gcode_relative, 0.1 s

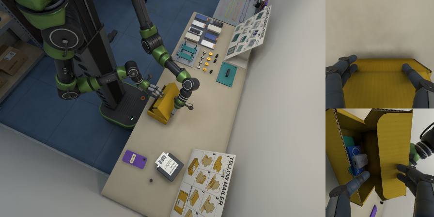R 405 -100 984, 92 -11 -39, 38 -5 92, 60, tips 0 -32 145, 12 45 145, -12 46 146. L 547 -102 927, 0 1 -100, -22 -98 -1, 101, tips 0 60 146, 12 -58 147, -12 -58 147. Base. Camera 538 -509 1887, -8 36 -93, 92 39 8

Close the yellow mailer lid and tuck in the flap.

T1 G91 G1 X-2.4 Y-0.5 Z-1.9 A0.0 B1.6 C-0.3 S49.6
T1 M100 (index) 0.0 -1.6 0.0
T1 M100 (middle) 0.0 -1.2 0.0
T2 G91 G1 X-3.6 Y0.1 Z4.8 A0.0 B0.0 C0.0 S101.8
